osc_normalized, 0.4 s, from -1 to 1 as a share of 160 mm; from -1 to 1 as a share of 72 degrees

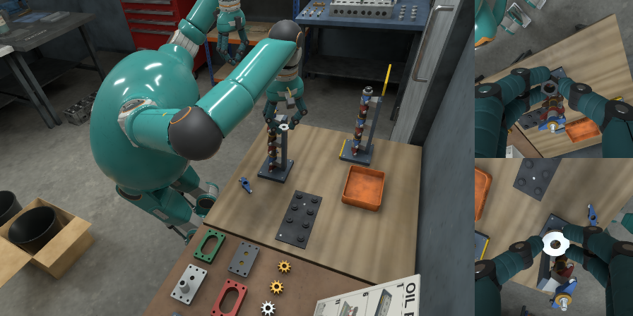R 446 -195 291, 0 1 -100, -98 -21 0, 19, tips 0 -18 145, 12 16 146, -12 18 146. L 294 57 371, -2 0 -100, 76 65 -1, 7, tips 0 12 145, 12 -12 146, -12 -14 147. Base. Camera 431 -844 780, -14 72 -68, 99 9 -10

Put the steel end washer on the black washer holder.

[0.121, -0.416, -0.366, 0.002, 0.005, -0.177, 0.94, 0.000, 0.000, 0.000, 0.000, 0.000, 0.000, 0.000, 0.000, 0.000, 0.000, 0.000, 0.000, 0.000, 0.000, 0.000, 1.00, 0.000, 0.000, 0.000, 0.000, 0.000, 0.000, 0.000, 0.000, 0.000, 0.000, 0.000, 0.000]
